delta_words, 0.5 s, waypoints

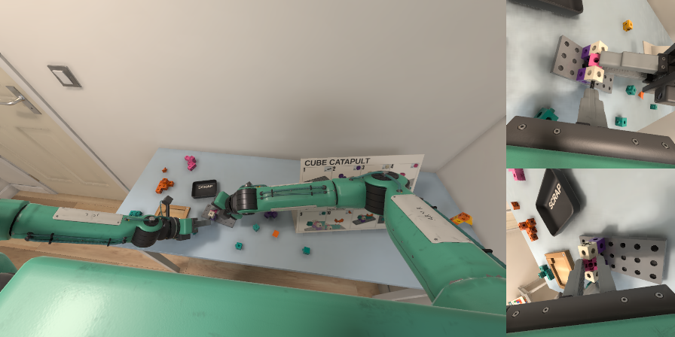R -144 653 334, -62 75 24, 71 66 -24, 19. L -175 664 285, 66 64 40, 75 -62 -24, 0. Base. Head 6 50. Camera 1486, 0 77 64, 100 0 0

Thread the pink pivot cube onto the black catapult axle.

R right 0 tipaway 0 close 19 L right 1 away 6 tipaway 0 open 1 B500500500
